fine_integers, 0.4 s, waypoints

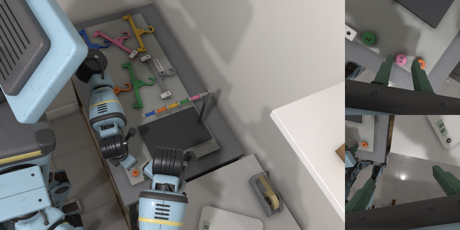R 376 -301 1081, 0 1 -100, 43 -91 -1, 110. L 348 -77 843, 25 9 -96, 34 -94 0, 35. Base. Camera 188 -583 2072, 28 43 -86, 90 -42 8
37594,-30115,108066,-30589,-6829,27,11000,34784,-7736,84325,-30237,-5286,-4111,3548,0,0,0

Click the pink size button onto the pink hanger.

37578,-30138,108070,-30589,-6826,34,11000,34817,-7584,80795,-30319,-5320,-4118,3548,0,6,0
